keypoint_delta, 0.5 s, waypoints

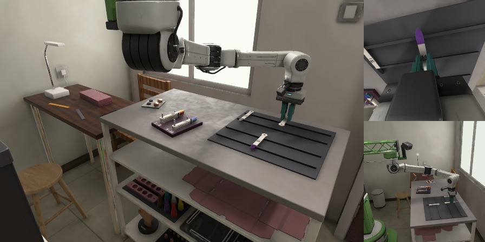R 425 412 871, 0 100 0, 78 0 -62, 15. Base. Camera 1321, -1 44 90, 100 1 0

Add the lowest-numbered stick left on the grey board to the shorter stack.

R390470510504500497496500503 B500500500
